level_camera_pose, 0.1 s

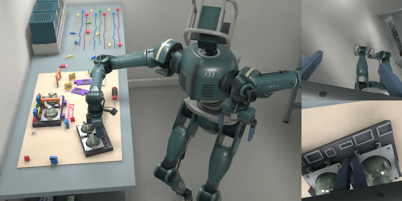R -258 1286 1404, 0 100 0, 20 0 -98, 8. L 308 1015 1116, 0 100 0, -80 0 60, 110. Base. Camera 1339, 0 61 79, 100 1 0
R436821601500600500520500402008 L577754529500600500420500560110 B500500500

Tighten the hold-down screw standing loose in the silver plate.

R436821601500600500514500401000
